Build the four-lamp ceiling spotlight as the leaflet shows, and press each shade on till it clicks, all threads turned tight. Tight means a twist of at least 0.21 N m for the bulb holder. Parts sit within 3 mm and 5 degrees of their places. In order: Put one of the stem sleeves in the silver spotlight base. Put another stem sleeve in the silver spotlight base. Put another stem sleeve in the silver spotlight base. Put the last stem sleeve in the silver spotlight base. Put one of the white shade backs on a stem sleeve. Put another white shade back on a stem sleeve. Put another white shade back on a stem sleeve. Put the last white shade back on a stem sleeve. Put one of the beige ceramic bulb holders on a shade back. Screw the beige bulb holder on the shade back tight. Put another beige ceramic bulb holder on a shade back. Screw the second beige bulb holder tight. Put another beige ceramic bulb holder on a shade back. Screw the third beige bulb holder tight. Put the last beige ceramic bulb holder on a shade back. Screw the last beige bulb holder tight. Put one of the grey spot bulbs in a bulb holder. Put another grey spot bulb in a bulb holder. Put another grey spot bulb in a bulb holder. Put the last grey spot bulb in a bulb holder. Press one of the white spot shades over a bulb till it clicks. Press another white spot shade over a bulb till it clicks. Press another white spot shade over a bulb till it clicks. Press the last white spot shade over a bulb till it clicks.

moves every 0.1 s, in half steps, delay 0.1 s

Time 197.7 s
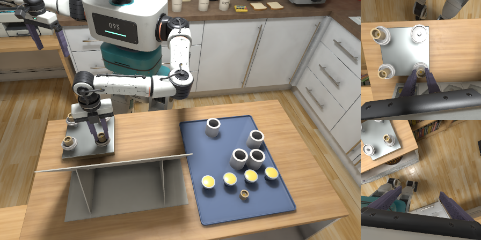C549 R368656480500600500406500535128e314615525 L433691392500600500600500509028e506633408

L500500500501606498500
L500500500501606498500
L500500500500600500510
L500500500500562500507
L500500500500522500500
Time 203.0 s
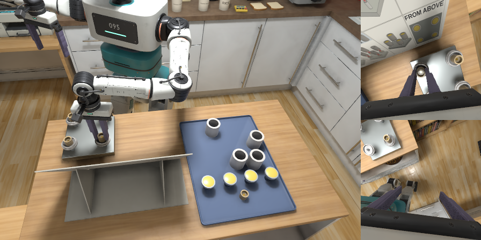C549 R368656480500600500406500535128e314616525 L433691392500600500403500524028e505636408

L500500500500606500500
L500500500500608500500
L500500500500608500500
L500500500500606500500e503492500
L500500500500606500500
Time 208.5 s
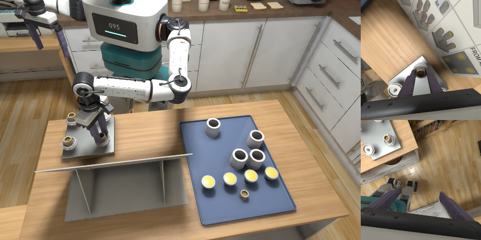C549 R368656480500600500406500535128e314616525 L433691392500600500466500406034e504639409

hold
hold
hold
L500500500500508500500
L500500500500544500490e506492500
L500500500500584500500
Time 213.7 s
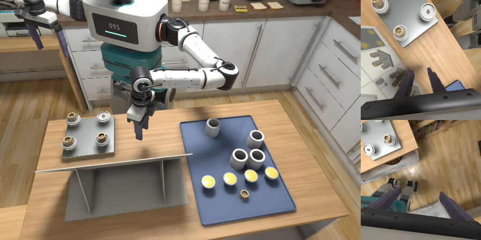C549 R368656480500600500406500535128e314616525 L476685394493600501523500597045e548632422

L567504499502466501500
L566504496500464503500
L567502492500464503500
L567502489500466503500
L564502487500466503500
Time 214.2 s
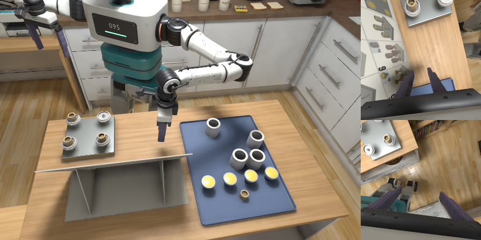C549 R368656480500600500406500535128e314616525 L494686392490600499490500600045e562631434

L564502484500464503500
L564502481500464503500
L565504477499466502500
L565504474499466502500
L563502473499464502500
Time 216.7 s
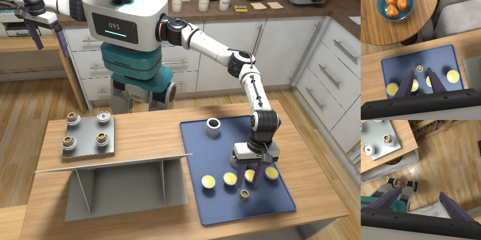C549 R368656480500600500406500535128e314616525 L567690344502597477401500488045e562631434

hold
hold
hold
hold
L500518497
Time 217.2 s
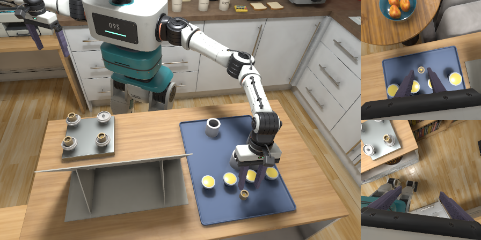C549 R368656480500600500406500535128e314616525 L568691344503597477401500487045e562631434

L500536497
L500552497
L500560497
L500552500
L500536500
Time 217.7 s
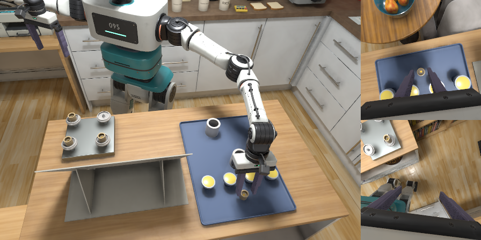C549 R368656480500600500406500535128e314616525 L568704343503597477401500488045e561635434

L502518501
hold
hold
L500500500500500500473
hold
hold
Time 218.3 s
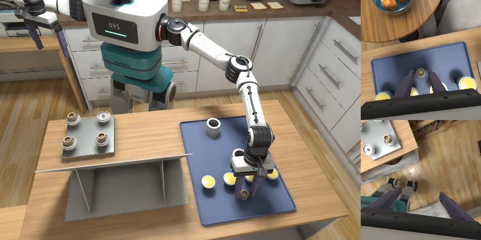C549 R368656480500600500406500535128e314616525 L568706343503597477401500487042e561635434

hold
hold
hold
L500480500500500500490
L499460502
L493436505
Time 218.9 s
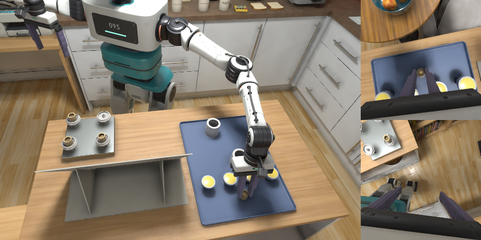C549 R368656480500600500406500535128e314615525 L568703343503597477401500487028e562634434

L482424511
L461428527
L439444543500498500500
L425468554
L415486559
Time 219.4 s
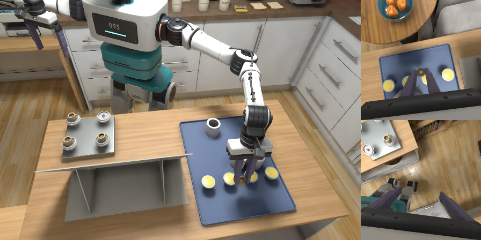C549 R368656480500600500406500535128e314615525 L558686350504597476401501486028e568630441

L411498561503498503500
L412500562
L412500562502498501500
L412500562
L412500562
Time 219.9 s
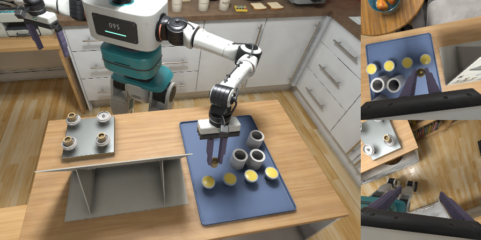C549 R368656480500600500406500535128e314615525 L535685367505597475401501485028e571629447

L412500559503498503500
L409500559e492498482
L409500559502498501500e487498475
L409500556502498501500e480500465
L409500554
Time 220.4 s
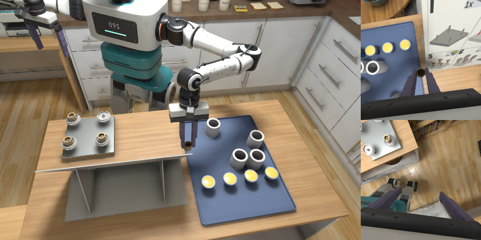C549 R368656480500600500406500535128e314615525 L511684383505597476401501483028e568629442

L409498551502498501500
L409498551
L406498548
L404498547502498501500
L404498544
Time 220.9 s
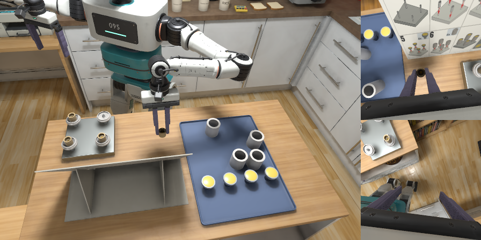C549 R368656480500600500406500535128e314615525 L486684397505597476402500481028e554632426

L405498542e410500439
L404498541e411484444
L402498540502498501500e404464449
L402496537e398460459
L402496537499498502500e396458468
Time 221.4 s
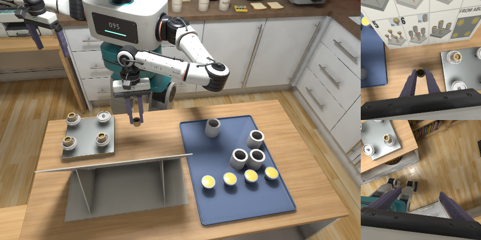C549 R368656480500600500406500535128e314615525 L460683409506597477402501480028e527626411

L402498537e395460478
L405498537502498501500
L409500535502498501500
L419502530
L441506523
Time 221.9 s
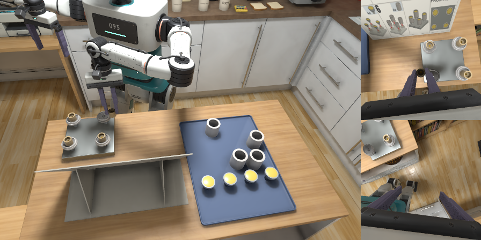C549 R368656480500600500406500535128e314616525 L435683419506597477403501478028e499621408

L461510514500500503500
L481508507
hold
hold
hold
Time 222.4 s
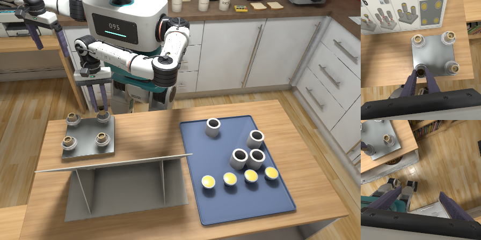C549 R368656480500600500406500535128e314616525 L428684422505597477403500478028e494622409

hold
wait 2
L500508500
L500514500
L500516500
L500514500
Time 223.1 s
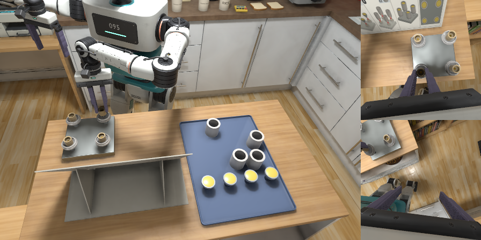C549 R368656480500600500406500535128e314616525 L428687422505597477403500478028e494623409

L500512500
L500512500
L500510500
L500506500
hold
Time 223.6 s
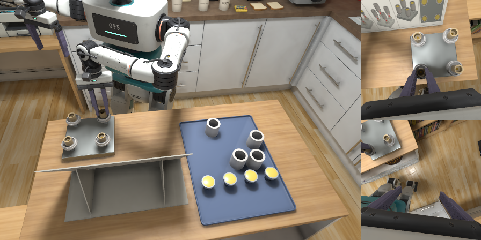C549 R368656480500600500406500535128e314616525 L428689422505597477403500478028e494624408

hold
L500502500500500500514
hold
hold
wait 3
L500500500507500501500
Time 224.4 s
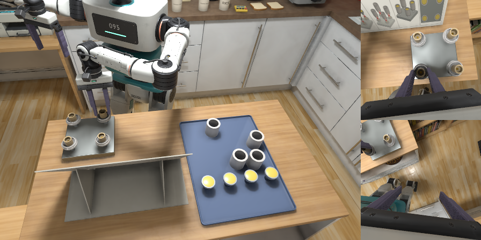C549 R368656480500600500406500535128e314616525 L428689422505597477403500478042e494625408

L500500500519500506500
L500502500528500508500
L500502500530500508500
L499500502524482505493e523510498
L500500503513452503500
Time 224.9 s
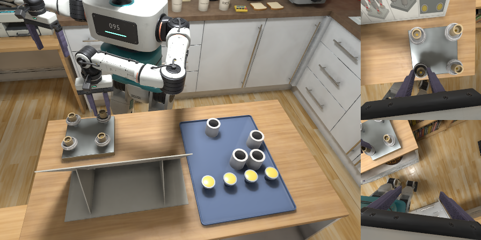C549 R368656480500600500406500535128e314616525 L428690422500600499404500473042e501628408

L500500503502430501500
L500500500498424499500
L500500500500442500500
L500500500500472500500
hold
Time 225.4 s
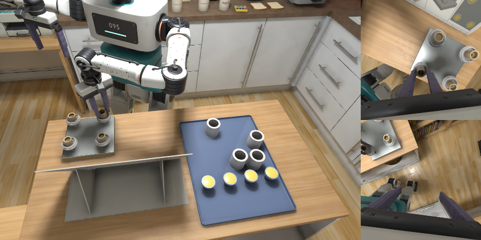C549 R368656480500600500406500535128e314616525 L428690422500600500431500428035e501629408

hold
L500500500500500500485
hold
hold
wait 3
L500502500500524500500
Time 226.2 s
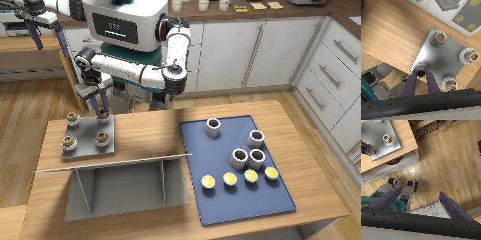C549 R368656480500600500406500535128e314616525 L428690422500600500431500428028e501629408

L500504500500568500500e501494498
L500504500500598500500
L500504500500606500500
L500504500500608500500
L500504500500608500500
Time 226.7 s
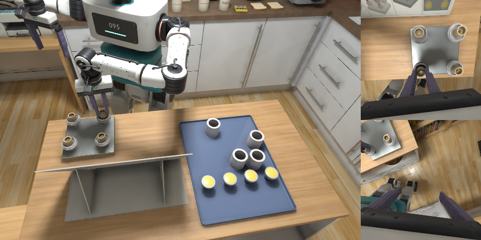C549 R368656480500600500406500535128e314616525 L428690422500600500400500492028e501628408

L500504500500608500500
L500504500500608500500e500500500
L500504500500608500500
L500504500500608500500
L500504500500608500500
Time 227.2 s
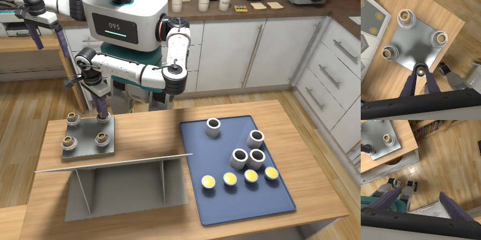C549 R368656480500600500406500535128e314616525 L428690422500600500440500580028e501629408

L500504500501608498500e501496498
L500504500501608498500
L500504500500608500500
L500504500500606500500
L500504500500606500500
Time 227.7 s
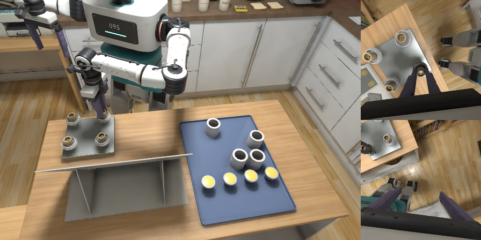C549 R368656480500600500406500535128e314616525 L428690422500600500535500594028e501629408

L500504500500608500500
L500504500500608500500e503498500
L500504500500608500500
L500504500500608500500
L500504500501608498500
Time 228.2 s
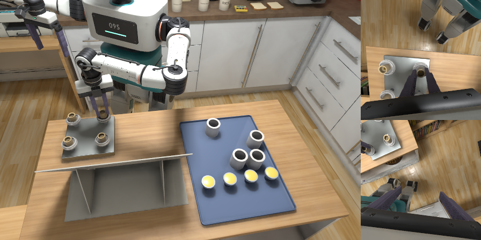C549 R368656480500600500406500535128e314616525 L428690422500600500598500520028e501629408

L500504500500608500500
L500504500500608500500e500498500
L500504500500608500500
L500504500500606500500
L500504500500606500500
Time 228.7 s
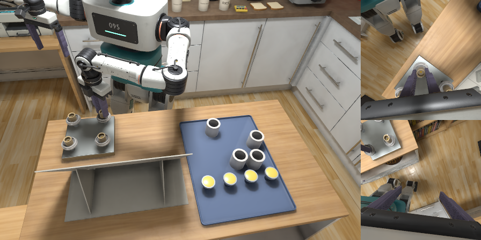C549 R368656480500600500406500535128e314616525 L428690422500600500569500428028e501629408

L500504500500584500510
L500504500500542500507
hold
hold
hold
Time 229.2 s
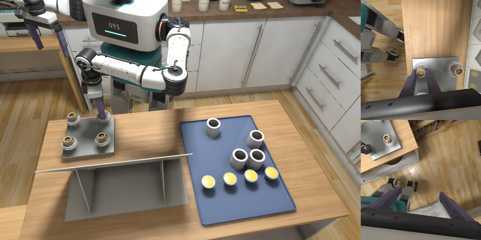C549 R368656480500600500406500535128e314616525 L428690422500600500528500404035e501630408

hold
L500500500500476500500e497492500
L500500500500434500500
L500500500500404500500
L500500500500394500500
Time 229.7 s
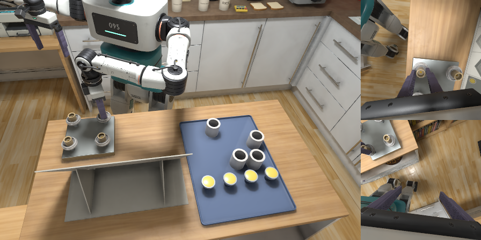C549 R368656480500600500406500535128e314615525 L428690422500600500557500418035e501630408

L500500500500392500500
L500500500500394500500e497494500
L500500500500394500500
L500500500500392500500
L500500500500392500500
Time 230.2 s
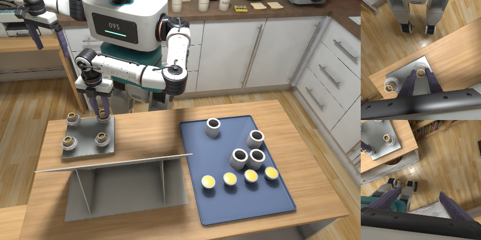C549 R368656480500600500406500535128e314615525 L427690422500600500600500505035e501630408

L500500500500394500500
L500500500501394498500e498492499
L500500500501394498500
L500500500500394500500
L500500500500394500500
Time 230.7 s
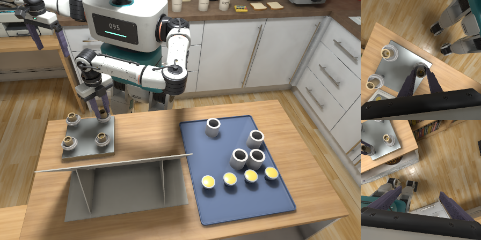C549 R368656480500600500406500535128e314616525 L427690422500600500550500587035e501629408

L501500498500392500500
L500500500500392500500
L500500500500394500500
L500500500501394498500e497494500
L500500500501394498500
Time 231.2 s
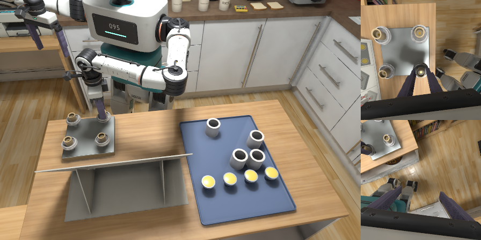C549 R368656480500600500406500535128e314616525 L428690422500600500453500588035e501629408

L500500500500394500500
L500502500500394500500
L500500500500392500500
L500500500500392500500e497494500
L500500500500394500500
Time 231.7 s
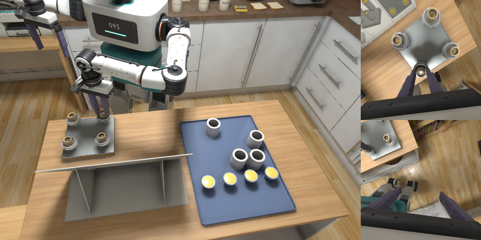C549 R368656480500600500406500535128e314615525 L428690422500600500400500507035e501629408

L500500500500394500500
L500500500500394500500
L500500500500418500500
L500500500500460500500
hold
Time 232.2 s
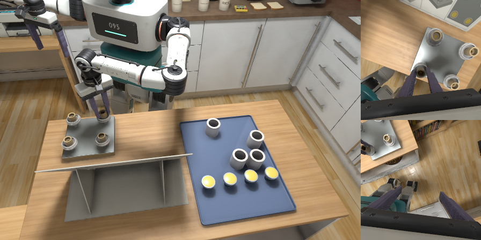C549 R368656480500600500406500535128e314615525 L428690422500600500430500429035e501629408

hold
L500500500500500500485
hold
hold
hold
hold
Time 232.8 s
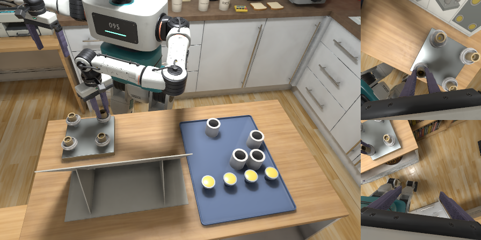C549 R368656480500600500406500535128e314615525 L428690422500600500431501428028e501629408

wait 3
L500500500500546500500e504492498
L500500500500590500500
L500500500500606500500
L500500500500606500500
L500500500500606500500
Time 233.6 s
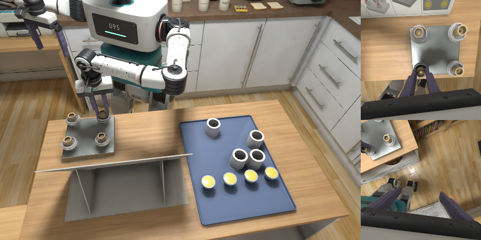C549 R368656480500600500406500535128e314616525 L428690422500600500400500492028e501629408

L500500500500606500500e503498500
L500500500502606501500
L500500500500608500500
L502500501500608500500
L502500501500606500500e500496500
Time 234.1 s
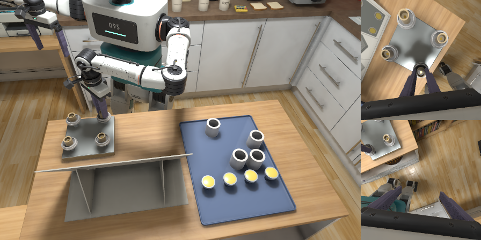C549 R368656480500600500406500535128e314616525 L427691422500600500440500580028e501630408

L502500501500606500500
L500500500500608500500
L500500500500608500500
L500500500500606500500
L501500498500606500500e500496500
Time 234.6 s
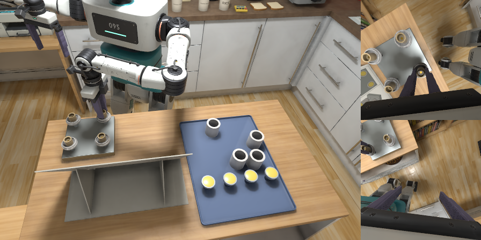C549 R368656480500600500406500535128e314616525 L427691422500600500535500593028e501630408

L501500498500606500500
L501500498500606500500
L501500498500608500500
L501500498500608500500
L501500498500606500500e500494500
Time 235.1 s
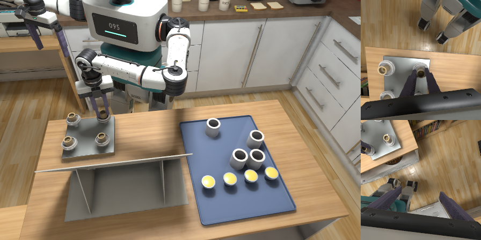C549 R368656480500600500406500535128e314616525 L428691422500600500598500520028e501630408

L500500500500606500500
L500500500500606500500
L500500500500608500500
L498500499500608500500
L498500499500606500500e497496500
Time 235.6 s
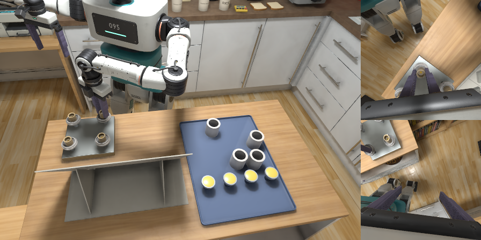C549 R368656480500600500406500535128e314616525 L428691422500600500569500428028e501630408

L498500499500598500510
L498500499500562500507
L498500499500524500500
hold
hold
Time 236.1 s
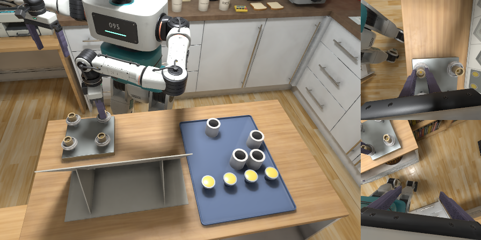C549 R368656480500600500406500535128e314615525 L428691422500600500528500404035e501630408

hold
L502500501500492500500
L502500501500454500500
L500500500500414500500
L500500500500396500500e497496500
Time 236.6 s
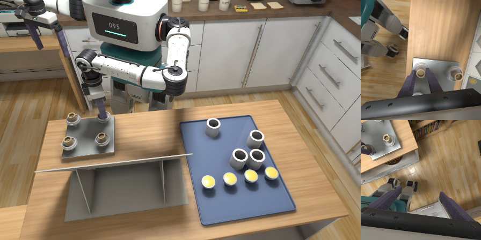C549 R368656480500600500406500535128e314615525 L428691422500600500558500418035e501630408

L500500500500394500500
L500500500500394500500
L500500500500394500500
L500500500498394499500e494496500
L500500500500392500500
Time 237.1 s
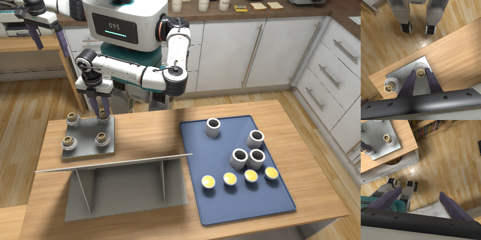C549 R368656480500600500406500535128e314615525 L428691422500600500600500504035e501630408

L500500500500392500500
L500502500501394498500e501496498
L500500500500394500500
L500498500500394500500
L500498500500394500500
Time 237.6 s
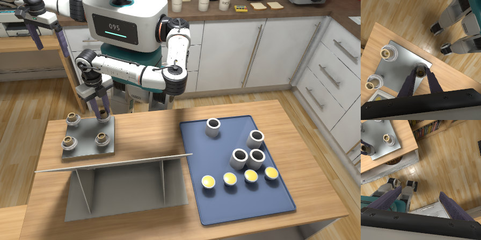C549 R368656480500600500406500535128e314616525 L428691422500600500550500587035e501629408

L500502500500392500500
L500500500500392500500
L500500500501394498500e497496500
L500500500501394498500
L500500500500394500500
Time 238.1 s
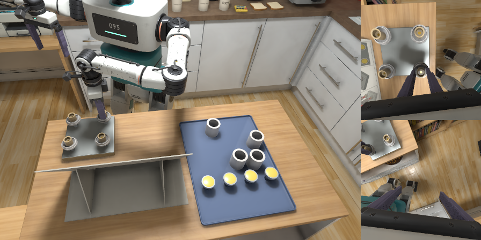C549 R368656480500600500406500535128e314615525 L428691422500600500453500588035e501629408

L502502501500394500500
L500500500500394500500e500498500
L500500500500392500500
L500500500500392500500
L500500500500394500500
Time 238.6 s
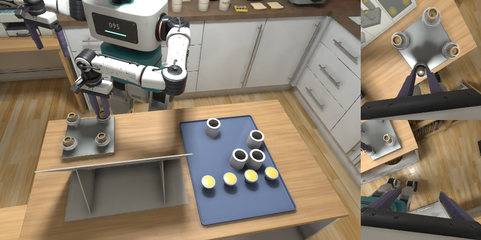C549 R368656480500600500406500535128e314615525 L428691422500600500400500507035e501630408

L500500500500394500500e497494500
L499500502500394500500
L500500500500400500500
L500500500500438500500
L500500500500478500500
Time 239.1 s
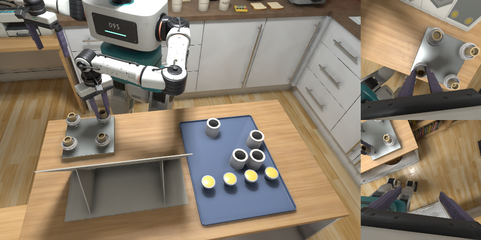C549 R368656480500600500406500535128e314615525 L428691422500600500430501429035e501629408

hold
L500500500500500500485
hold
hold
hold
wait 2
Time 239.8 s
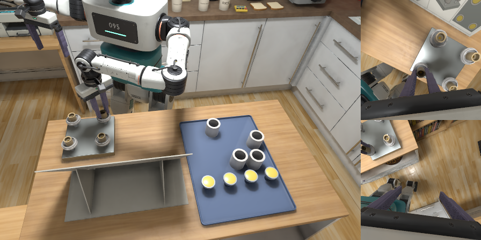C549 R368656480500600500406500535128e314615525 L428691422500600500431501428028e501629408

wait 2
L500500500500546500500
L500500500499590502490
L500500500500606500500e504494498
L500500500500606500500
L500500500500606500500
